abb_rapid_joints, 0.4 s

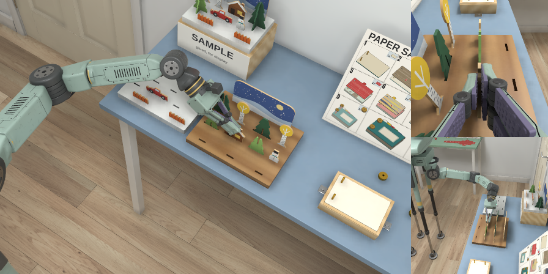R joints -17 76 73 86 75 56 35, 739 -435 52, -6 -84 -54, -100 7 0, 3. Torso joints 573. Base. Camera -33 -696 1201, 51 23 -83, 48 -88 5
MoveAbsJ [-17.1,76.1,72.8,85.9,75.4,56.0,35.3], vmax, fine, tool0;
g_MoveTo 3.2;
Set_torso [573.2];
Set_base [0.0,0.0,0.0];

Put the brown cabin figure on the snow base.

MoveAbsJ [-18.7,81.2,68.6,85.4,71.3,61.1,33.6], vmax, fine, tool0;
g_MoveTo 0.0;
Set_base [0.0,-0.1,0.0];
